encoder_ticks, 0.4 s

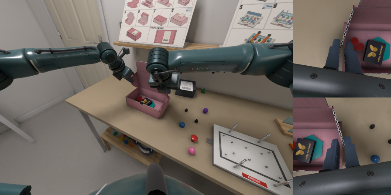R joints 109 17 -99 101 -106 96 -84, 506 -63 150, 52 -28 -81, -29 -95 14, 11. L joints 108 38 -103 92 86 -57 18, 605 133 146, 53 -24 -82, -59 -80 -15, 11. Torso joints 251. Base. Camera 115 6 412, 78 5 -62, 7 -100 0
3294,2237,924,3193,844,3144,1092,11,3276,2483,878,3091,3022,1396,2256,11,251,0,0,2048

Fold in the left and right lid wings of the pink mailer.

3280,2203,929,3169,817,3146,1230,0,3274,2499,875,3170,2937,1399,2552,0,251,0,0,2048
